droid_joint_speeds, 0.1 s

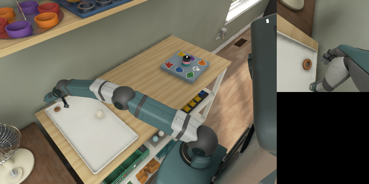R joints -13 70 40 26 -40, 857 176 71, 31 -33 -89, 72 70 -1, 66, tips 15 6 124, 24 87 126, 6 88 126. Torso joints 619. Base. Camera 16 422 898, 45 -53 -72, -78 -63 -2

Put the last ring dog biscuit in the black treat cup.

[-0.06, 0.31, -0.52, 0.20, -0.03, 0.31, 0.000, 0.000, 0.000, 0.000, 0.000, 0.000, 0.000, 0.000, 0.000, 0.000, 0.000, 0.000, 0.00]
